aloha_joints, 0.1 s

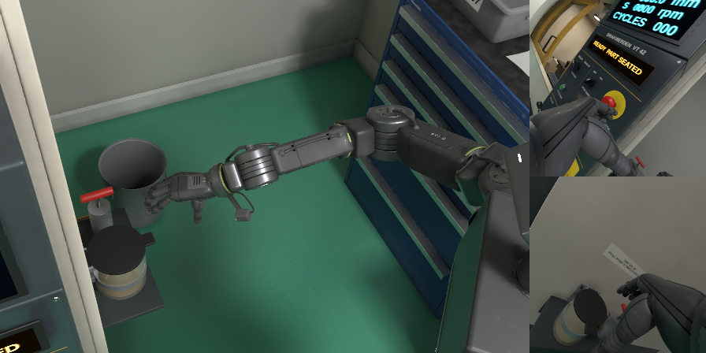R joints 55 40 -63 97 32 -46 39, 633 -117 1037, 32 13 -94, 87 35 35, 81, tips 13 -11 103, 18 85 105, 3 89 105, -10 90 102, -24 88 86. L joints 7 40 24 112 92 -56 48, 512 316 1229, 31 -94 -13, -95 -31 -4, 81, tips 13 10 103, 18 -89 104, 3 -89 105, -11 -90 102, -24 -88 86. Torso joints 831. Camera 319 539 2070, 14 -61 -78, -94 -33 10
[0.127, 0.702, 0.421, 1.953, 1.598, -0.976, 0.842, 1.00, 0.013, 0.010, 0.103, 0.018, -0.089, 0.104, 0.003, -0.089, 0.105, -0.011, -0.090, 0.102, -0.024, -0.088, 0.086, 0.961, 0.703, -1.106, 1.688, 0.556, -0.796, 0.687, 1.00, 0.013, -0.011, 0.103, 0.018, 0.085, 0.105, 0.003, 0.089, 0.105, -0.010, 0.090, 0.102, -0.024, 0.088, 0.086, 0.831]

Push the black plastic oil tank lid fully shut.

[0.127, 0.702, 0.421, 1.953, 1.598, -0.976, 0.842, 1.00, 0.013, 0.010, 0.103, 0.018, -0.089, 0.104, 0.003, -0.089, 0.105, -0.011, -0.090, 0.102, -0.024, -0.088, 0.086, 0.980, 0.734, -1.100, 1.736, 0.600, -0.830, 0.675, 1.00, 0.013, -0.010, 0.103, 0.018, 0.089, 0.105, 0.003, 0.089, 0.105, -0.011, 0.090, 0.102, -0.024, 0.088, 0.086, 0.831]
